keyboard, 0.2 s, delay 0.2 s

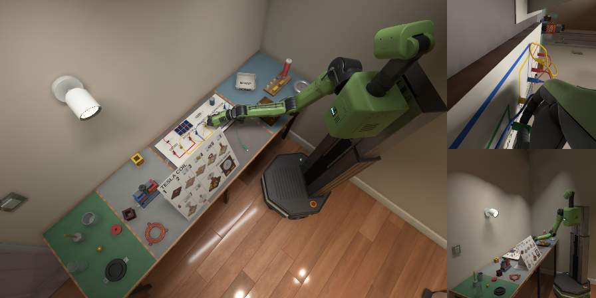R -73 1197 789, -63 52 58, -68 -1 -73, 0, tips 15 36 106, 18 56 109, 7 45 62, -10 43 56. Base. Camera 1238, 1 90 44, 100 -1 0

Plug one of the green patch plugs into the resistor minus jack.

> a2 r7 s1 thumb -2 -12 8 index -3 11 8 middle 0 -1 5 ring 0 -2 4
